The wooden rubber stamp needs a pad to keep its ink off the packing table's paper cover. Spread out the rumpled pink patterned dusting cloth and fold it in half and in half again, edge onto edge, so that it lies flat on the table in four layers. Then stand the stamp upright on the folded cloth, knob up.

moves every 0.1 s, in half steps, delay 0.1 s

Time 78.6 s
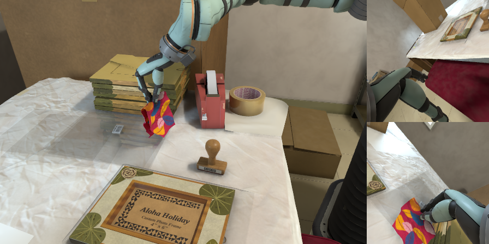C532 R478575396500600500401500516000t513534606i519544606m502540605e541523457 L597573343500600501560500580080t513510603i518411604m503411605e664542310

hold
hold
hold
hold
hold
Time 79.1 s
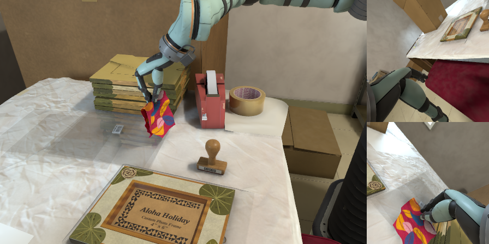C532 R478575396500600500401500516000t513534606i519544606m502540605e541523457 L597573343500600501560500580080t513510603i518411604m503411605e664542310

hold
hold
hold
hold
hold
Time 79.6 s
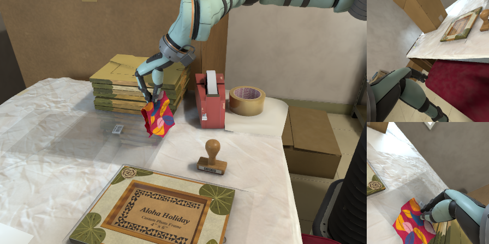C532 R478576396500600500401500516000t513534606i519544606m502540605e541523457 L597573343500600501560500580080t513510603i518411604m503411605e664542310

hold
hold
hold
hold
hold
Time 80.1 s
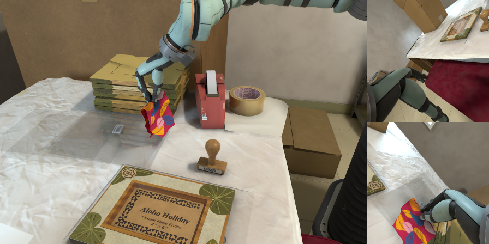C532 R478576396500600500401500516000t513534606i519544606m502540605e541523457 L597573343500600501560500580080t513510603i518411604m503411605e664542310

hold
hold
R495508503501500502500
R486522505503500507500
R477528509504500509500
